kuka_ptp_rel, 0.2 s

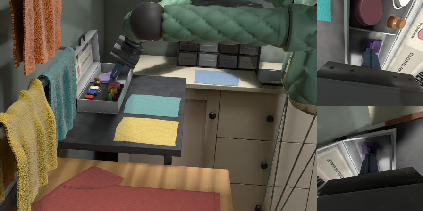R joints 98 61 -116 109 62 -53 -31, 812 -382 55, 46 1 -89, -89 -2 -46, 2. L joints 91 3 -107 87 62 -72 3, 809 -242 54, 46 1 -89, 89 1 46, 2. Torso joints 678. Base. Camera 476 1702 708, 7 -93 -37, -100 -9 4

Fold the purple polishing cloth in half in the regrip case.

R: PTP_REL {A1 -0.99, A2 0.06, A3 -0.42, A4 0.16, A5 -0.23, A6 0.28, A7 0.05}
R: GRIP(3.1)
L: PTP_REL {A1 -0.95, A2 -0.12, A3 -0.46, A4 -0.11, A5 0.46, A6 0.45, A7 0.58}
L: GRIP(3.0)
SET_torso({t1 6.4})
